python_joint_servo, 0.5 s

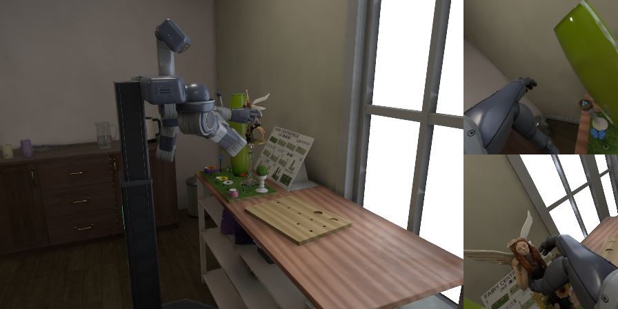R joints -45 66 -51 58 -35 -96 146, 507 274 395, 81 49 -32, 56 -81 17, 62, tips 15 8 124, 24 85 125, 6 85 125, -10 39 63, -22 40 57. L joints 90 38 -25 121 36 -87 0, 342 561 372, 38 29 -88, -69 -54 -48, 96, tips 15 28 113, 21 -122 114, 4 -123 115, -13 -122 112, -29 -119 90. Torso joints 652. Base. Camera -208 -1290 638, 35 90 -25, 93 -36 -2
right.servo_j([-0.792, 1.150, -0.898, 1.009, -0.609, -1.680, 2.545])
right.gripper.move(0.062)
right.move_thumb(0.015, 0.008, 0.124)
right.move_index(0.024, 0.085, 0.125)
right.move_middle(0.006, 0.085, 0.125)
right.move_ring(-0.010, 0.039, 0.063)
right.move_little(-0.022, 0.040, 0.057)
left.servo_j([1.570, 0.671, -0.429, 2.120, 0.620, -1.524, -0.006])
left.gripper.move(0.096)
left.move_thumb(0.015, 0.028, 0.113)
left.move_index(0.021, -0.122, 0.114)
left.move_middle(0.004, -0.123, 0.115)
left.move_ring(-0.013, -0.122, 0.112)
left.move_little(-0.029, -0.119, 0.090)
torso.move(0.652)
base.move(0.000, 0.000, 0.000)

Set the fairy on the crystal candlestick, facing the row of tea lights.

right.servo_j([-0.766, 1.097, -0.916, 1.256, -0.651, -1.850, 2.442])
right.move_ring(-0.010, 0.040, 0.066)
right.move_little(-0.022, 0.040, 0.059)
left.move_ring(-0.013, -0.123, 0.111)
left.move_little(-0.029, -0.120, 0.089)
